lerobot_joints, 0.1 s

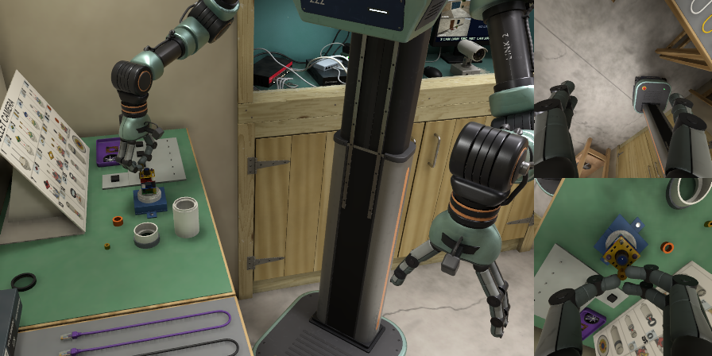R joints -17 41 103 38 -81 3, 346 -424 944, 4 -1 -100, 99 11 4, 3, tips 0 -12 130, 12 11 131, -12 7 130. L joints 18 27 96 29 -114 93, 489 382 1089, 0 0 -100, 0 -100 0, 126, tips 0 75 145, 12 -74 147, -12 -74 147. Torso joints 931. Base. Camera 1090 475 1627, -70 -48 -53, -58 82 3
{"right_j1.pos": -17.5, "right_j2.pos": 41.3, "right_j3.pos": 103.4, "right_j4.pos": 38.2, "right_j5.pos": -80.7, "right_j6.pos": 3.0, "right_grip.pos": 3, "right_thumb_x.pos": 0.0, "right_thumb_y.pos": -11.8, "right_thumb_z.pos": 129.9, "right_index_x.pos": 11.5, "right_index_y.pos": 10.7, "right_index_z.pos": 131.2, "right_middle_x.pos": -11.5, "right_middle_y.pos": 6.5, "right_middle_z.pos": 130.0, "left_j1.pos": 18.4, "left_j2.pos": 27.3, "left_j3.pos": 96.4, "left_j4.pos": 28.5, "left_j5.pos": -114.1, "left_j6.pos": 93.2, "left_grip.pos": 100, "left_thumb_x.pos": 0.0, "left_thumb_y.pos": 75.1, "left_thumb_z.pos": 145.4, "left_index_x.pos": 11.5, "left_index_y.pos": -74.1, "left_index_z.pos": 146.5, "left_middle_x.pos": -11.5, "left_middle_y.pos": -74.1, "left_middle_z.pos": 146.5, "t1.pos": 930.6, "forward.pos": 0.0, "left.pos": 0.0, "turn_left.pos": 0.0}

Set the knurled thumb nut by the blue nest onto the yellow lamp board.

{"right_j1.pos": -17.3, "right_j2.pos": 41.1, "right_j3.pos": 103.0, "right_j4.pos": 38.0, "right_j5.pos": -80.5, "right_j6.pos": 2.7, "right_grip.pos": 0, "right_thumb_x.pos": 0.0, "right_thumb_y.pos": -9.6, "right_thumb_z.pos": 128.8, "right_index_x.pos": 11.5, "right_index_y.pos": 6.8, "right_index_z.pos": 129.3, "right_middle_x.pos": -11.5, "right_middle_y.pos": 6.8, "right_middle_z.pos": 130.2, "left_j1.pos": 18.4, "left_j2.pos": 27.3, "left_j3.pos": 96.4, "left_j4.pos": 28.5, "left_j5.pos": -114.1, "left_j6.pos": 93.2, "left_grip.pos": 100, "left_thumb_x.pos": 0.0, "left_thumb_y.pos": 75.2, "left_thumb_z.pos": 145.4, "left_index_x.pos": 11.5, "left_index_y.pos": -74.1, "left_index_z.pos": 146.5, "left_middle_x.pos": -11.5, "left_middle_y.pos": -74.1, "left_middle_z.pos": 146.5, "t1.pos": 930.6, "forward.pos": -0.1, "left.pos": 0.1, "turn_left.pos": 0.0}
